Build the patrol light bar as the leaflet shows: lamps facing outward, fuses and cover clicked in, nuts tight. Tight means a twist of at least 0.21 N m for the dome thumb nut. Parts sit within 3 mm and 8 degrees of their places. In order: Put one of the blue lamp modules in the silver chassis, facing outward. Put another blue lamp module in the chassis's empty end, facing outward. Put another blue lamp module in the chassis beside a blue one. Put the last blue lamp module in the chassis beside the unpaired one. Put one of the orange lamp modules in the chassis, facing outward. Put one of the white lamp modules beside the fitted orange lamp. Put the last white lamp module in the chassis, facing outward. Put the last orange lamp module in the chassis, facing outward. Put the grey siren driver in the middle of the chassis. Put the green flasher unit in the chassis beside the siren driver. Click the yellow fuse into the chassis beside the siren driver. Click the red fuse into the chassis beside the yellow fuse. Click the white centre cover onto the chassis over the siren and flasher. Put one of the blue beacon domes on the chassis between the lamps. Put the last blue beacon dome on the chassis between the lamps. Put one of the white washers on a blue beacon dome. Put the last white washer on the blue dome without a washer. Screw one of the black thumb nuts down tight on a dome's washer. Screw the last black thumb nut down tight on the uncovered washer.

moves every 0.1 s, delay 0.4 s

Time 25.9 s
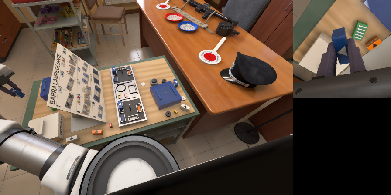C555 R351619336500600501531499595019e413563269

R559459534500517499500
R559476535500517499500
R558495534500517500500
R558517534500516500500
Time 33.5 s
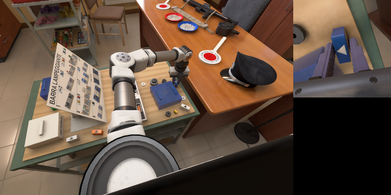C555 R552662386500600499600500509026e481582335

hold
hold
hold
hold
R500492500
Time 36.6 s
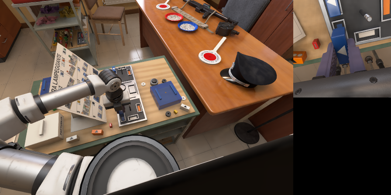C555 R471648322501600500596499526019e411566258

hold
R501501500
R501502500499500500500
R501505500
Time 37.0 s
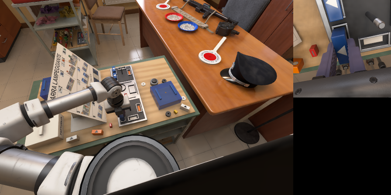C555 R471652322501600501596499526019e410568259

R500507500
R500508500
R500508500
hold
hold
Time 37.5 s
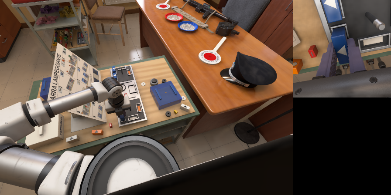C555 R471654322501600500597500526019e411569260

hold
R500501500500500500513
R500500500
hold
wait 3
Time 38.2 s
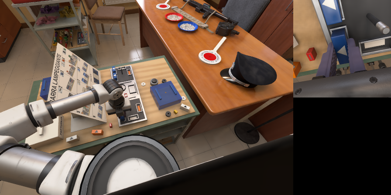C555 R471656322500600500596500526019e411570260

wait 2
R500492500500500500524
R499483500
R498470499
R496462496500501500500
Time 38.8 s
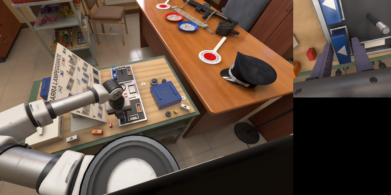C555 R471656322500600500596500526032e411570260

R486466490500503500500e500483473
R474478483500506500500
R460492475500509500500
R452503468500511500500
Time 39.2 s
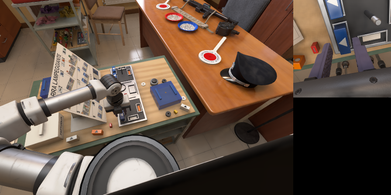C555 R470645321500600500597500526049e411563257

R450517466500511500500
R455528470500510500500
R467529478499507500500
R479522487500505500500
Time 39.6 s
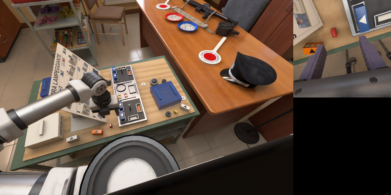C555 R455640312500600500599500514056e411560235

R490511494500502501500
R497504498
hold
R500500500
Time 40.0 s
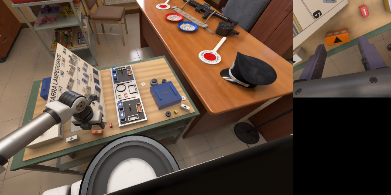C555 R441651302501600500600499503056e414564220

R500501500
R500508500
R500516500
R500521500500501500500
R499520500
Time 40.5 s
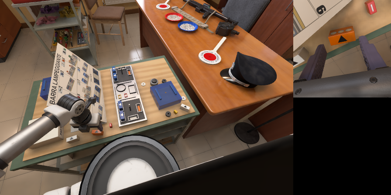C555 R440652302500600500600500503056e414565219

R499516500
R500510500
R501505500
hold
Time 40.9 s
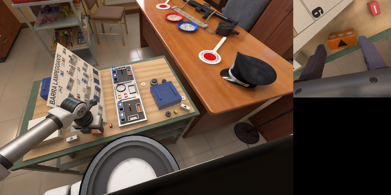C555 R440657302500600500600500503056e414568221

hold
R499500500500500500460
R499500500500500500460
R500500500500500500460
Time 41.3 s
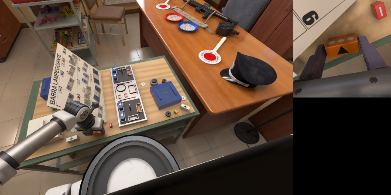C555 R440662302500600500600500502056e413571222

R500500500500500500460
R500500500500500500490
R500500500500500500490
R500500500500500500490
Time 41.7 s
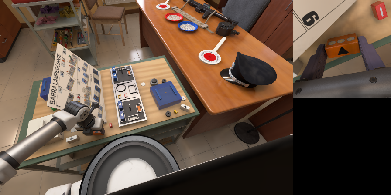C555 R440662302500600500600500502049e413571222

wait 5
R500492500
R500482500e502492495
R502467501500501500500
R505456504500503500500
R514449510500510500500
R526451517500519499500
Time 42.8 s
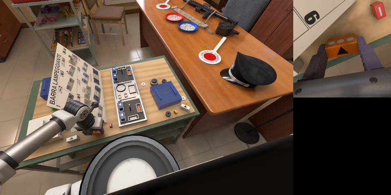C555 R440659302500600500600500502049e413569221

R540463526499529500500
R551477534499537500500
R558490538500541500500
R559497539500542499500
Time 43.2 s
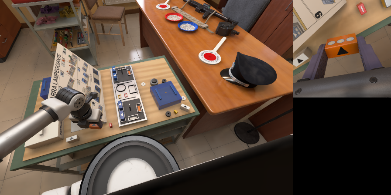C555 R445639306500600501599500488049e414558223

R559500539500542499500
R558502538500541499500
R551509533500536499500e515515568
R541518526500529500500
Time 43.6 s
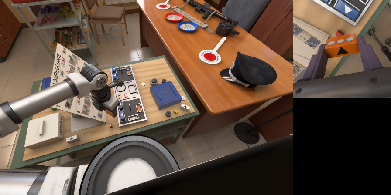C555 R468633320499600500577500437049e412556252

R526531517501519500500
R514540510501510500500
R505536504501504499500
R501525501
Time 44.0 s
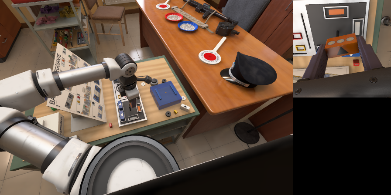C555 R489637334500600499536499407049e418561282

R500512499
hold
hold
hold
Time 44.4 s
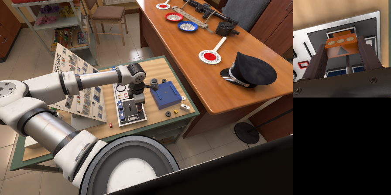C555 R493651337500600500526500404049e420569288

R500501500
R500503501
R500506501
R500508500
R500508499
R500507500
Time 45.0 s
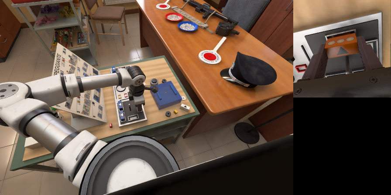C555 R493652337500600500527500404049e420570288

R500505500
hold
hold
R500501500499500500513
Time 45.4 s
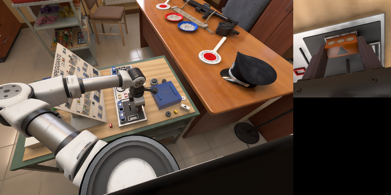C555 R493655337500600500527500404049e420571289

hold
R500501500500500500500
hold
hold
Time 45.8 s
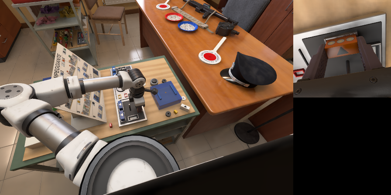C555 R493655337500600500527500404049e420571289

hold
hold
R500492500
R500483500
R502472500500501500500
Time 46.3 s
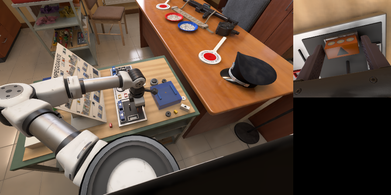C555 R493656337500600500527500404062e420571289

R506466500500502500474
R517473501500506500500
R531485501500510500500
R548495502499516500500
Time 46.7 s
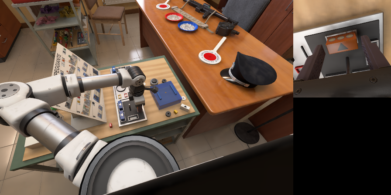C555 R493649337500600500526500404062e420568288

R561499502499520500500
R569500502500523500500
R571500502500524500500e553508553
R571501502500524500500e556509548
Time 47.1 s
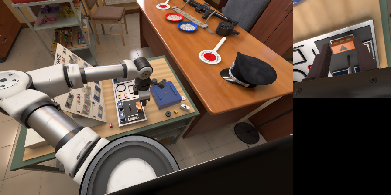C555 R505641337500600500512500401036e426564297

R570503502500523499500e560510542
R564512502500521499500
R556521502500518499500
R540524501501513499500
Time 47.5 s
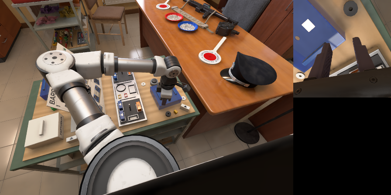C555 R534641338500600499479499402036e447567320

R525521501501508500500
R511512501500504500500
hold
hold
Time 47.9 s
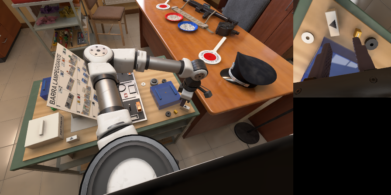C555 R557649339500600499454499411036e469572331

hold
R500508500
R500517500
R500521500
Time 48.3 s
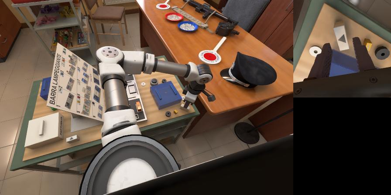C555 R560652339500600499451499413036e472574333

R500520500
R500516500501500499500
R499511500501500499464
R499506500
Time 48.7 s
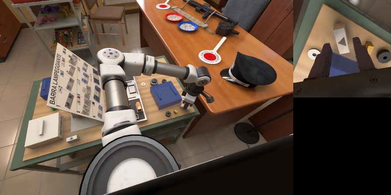C555 R560657339500600499451499413036e473577333

R500503500
hold
R500501500
hold
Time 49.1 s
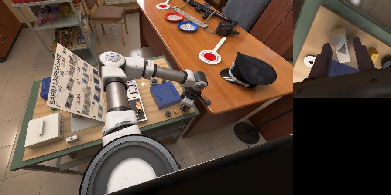C555 R560662339501600500451500413036e472580333

hold
hold
hold
R500493500
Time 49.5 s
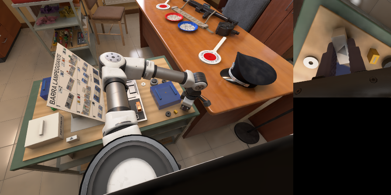C555 R560662339501600500451500413019e473580333

R499484500
R497470499500496500500
R494461498500490500500
R488463497500481500500
R481472496500472501500
R476485494499463500500
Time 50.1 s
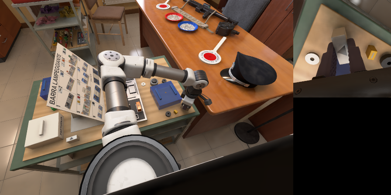C555 R560658339501600500452500413019e472578333

R472494494499457500500
R470500493500455500500e471500486
R470500493500455500500
R470500493500455500500
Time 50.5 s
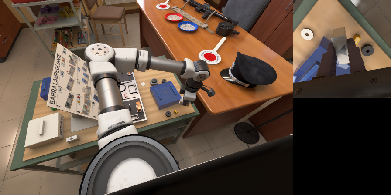C555 R553644337501600500489500401019e463569329

R470500493500454500500
R470500493500454501500
R470500493500454500500
R470500493500455500500
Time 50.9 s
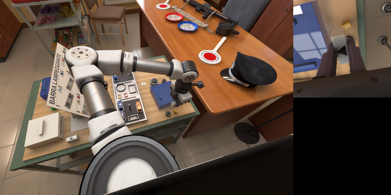C555 R540644334501600500551500414019e451568323

R470500493500455500500
R470500493499455500500e476501476
R470500493499454500500e475502474
R470500493500454500500e477501473
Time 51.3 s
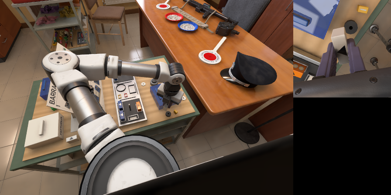C555 R528644331501600501593500464019e440567314

R470500493500454501500
R470500493500455501500
R470500492500455500500
R470500493500455500500
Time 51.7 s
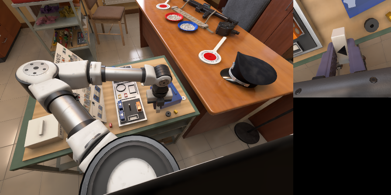C555 R517644329501600500598499520019e432567306

R471500493500454500500
R471500493500454500500
R471501493500455500500
R473508493500460501500
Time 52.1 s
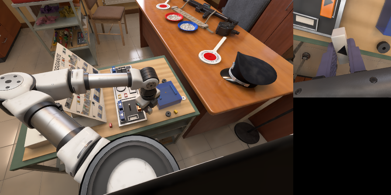C555 R503644325500600501559499581019e421566290

R477516494499465501500
R484519496500475500500e493513484
R490517498500485500500e495513490
R495510499500493500500
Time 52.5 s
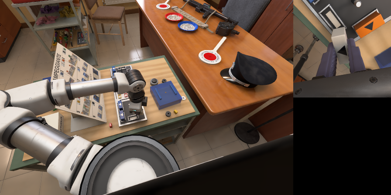C555 R491645322500600501499499600019e415566277

hold
hold
hold
R501502500
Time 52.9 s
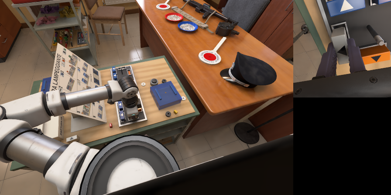C555 R486652321500600500474500596019e413571272

R501504501
R501506501
R500507500
R500508499
R500507500
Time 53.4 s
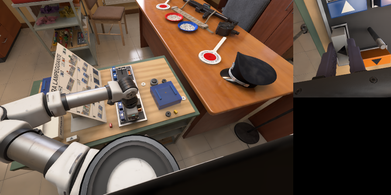C555 R486653321500600500473500596019e413571272

R500505500
R500502500
hold
hold
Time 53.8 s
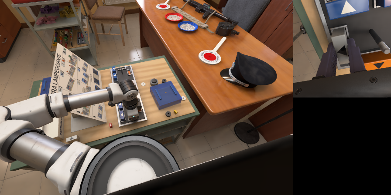C555 R486656321500600500473500596019e413573273

R500501500500500500513
hold
hold
hold
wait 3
